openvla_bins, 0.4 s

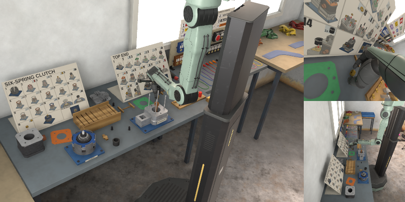R 37 -37 2060, 9 83 55, 18 -56 81, 20, tips 20 29 149, 20 84 150, 8 52 89, -13 48 80. Base. Camera 1178, 8 -81 -58

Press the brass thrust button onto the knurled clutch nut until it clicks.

130 129 128 137 96 173 43 128 128 128 128 128 128 128 128 128 128 128 128 128 128 128
